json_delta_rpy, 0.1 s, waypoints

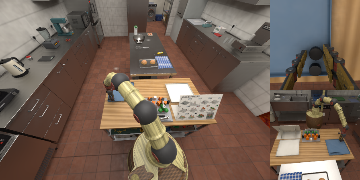R 730 150 855, 1 0 -100, -93 37 -1, 41. Base. Camera 51 162 1792, 57 -26 -78, -42 -91 0

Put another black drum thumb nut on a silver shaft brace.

{"arm": {"position": {"x": -0.7, "y": 0.9, "z": 0.4}, "grip": 0.01}, "base": {"forward": 0.3, "left": 0.5, "turn_left": 0.0}}
